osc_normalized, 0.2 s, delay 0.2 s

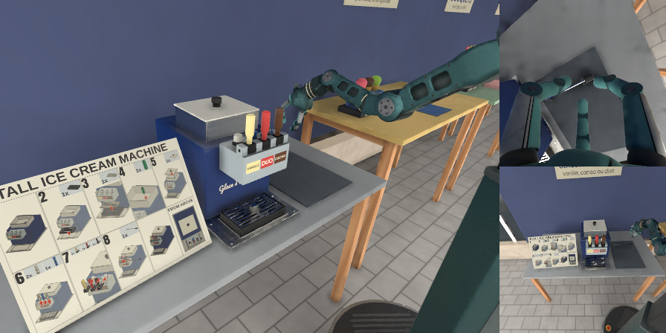R 618 364 878, 27 21 -94, -34 -89 -30, 42, tips 0 -29 153, 25 14 152, -25 15 152. Base. Camera -567 617 1312, 88 -7 -47, -5 -100 5

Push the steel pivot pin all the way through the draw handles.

[-0.001, 0.000, -0.127, 0.000, 0.000, 0.000, 0.44, 0.000, 0.000, 0.000, 0.000, 0.000, 0.000, 0.000, 0.000, 0.000, 0.000, 0.000, 0.000]
